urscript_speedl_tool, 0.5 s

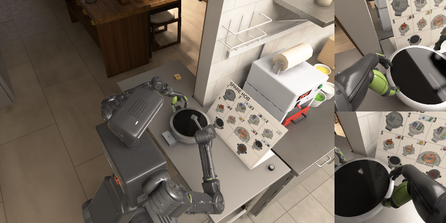R 214 1109 789, -28 88 39, 84 3 53, 63, tips 15 8 124, 23 86 125, 7 86 125, -10 40 66, -21 39 59. L 103 1108 964, 22 88 -41, -85 -4 -53, 62, tips 15 -8 125, 23 -85 125, 6 -86 125, -10 -40 66, -22 -40 59. Base. Camera 1205, 2 76 65, 100 -2 0

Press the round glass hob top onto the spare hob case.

speedl(in_tool([-0.010, -0.001, 0.018, 0.00, 0.00, 0.00]), a=5) # right
rq_move(89) # right
set_thumb([0.000, 0.000, 0.000]) # right
set_index([0.000, 0.000, 0.000]) # right
set_middle([0.000, 0.000, 0.000]) # right
set_ring([0.000, 0.000, 0.000]) # right
set_little([0.000, 0.000, 0.000]) # right
speedl(in_tool([-0.010, 0.001, 0.018, 0.00, 0.00, 0.00]), a=5) # left
rq_move(90) # left
set_thumb([0.000, 0.000, 0.000]) # left
set_index([0.000, 0.000, 0.000]) # left
set_middle([0.002, 0.001, -0.001]) # left
set_ring([0.000, 0.000, 0.000]) # left
set_little([0.000, 0.000, 0.000]) # left
set_base([0.000, 0.000, 0.000])
